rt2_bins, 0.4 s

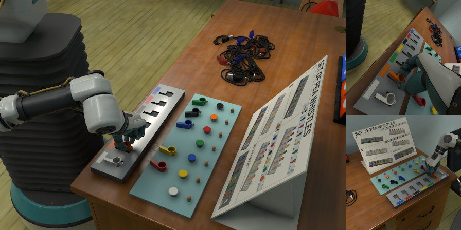R 402 -362 50, 0 0 -100, 27 96 0, 17, tips 15 32 124, 24 64 125, 6 64 125, -10 43 57, -22 42 51. Camera 570 -971 701, -5 75 -66, 100 7 0

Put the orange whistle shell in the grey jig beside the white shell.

0 128 127 125 131 130 140 249 128 128 128 128 128 128 128 128 128 128 128 128 128 128 128
